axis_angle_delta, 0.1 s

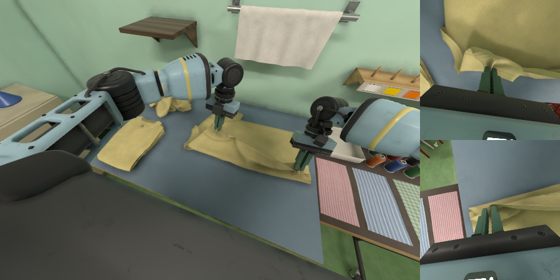R 513 -192 64, -46 -1 -89, -3 100 0, 8. L 559 131 105, -20 5 -98, -19 -98 -1, 3. Base. Head 20 52. Camera 180 26 516, 58 21 -78, 35 -94 0

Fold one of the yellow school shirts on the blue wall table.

right position: 0.7 0.0 -0.9; rotation: -0.11 0.99 0.04 2.0; gripper: 0.7
left position: 1.4 -0.1 -2.0; rotation: -0.07 0.17 -0.98 2.5; gripper: 0.2
base: 0.0 0.0 0.0
head: -0.1 -0.1
